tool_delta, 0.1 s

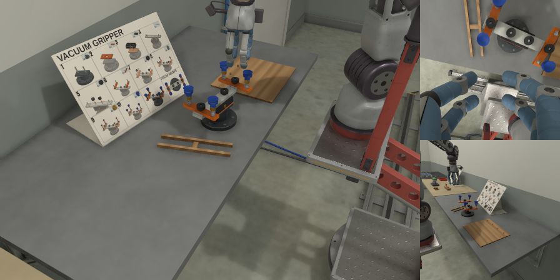R 77 461 879, 0 100 0, 23 0 97, 32, tips 18 -24 147, 18 24 147, -18 24 146, -18 -24 146. Base. Camera 750, 0 65 76, 100 0 0

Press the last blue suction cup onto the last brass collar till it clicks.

R498500497500499500499t500499500i500500500m500500501r500500500 B500500500
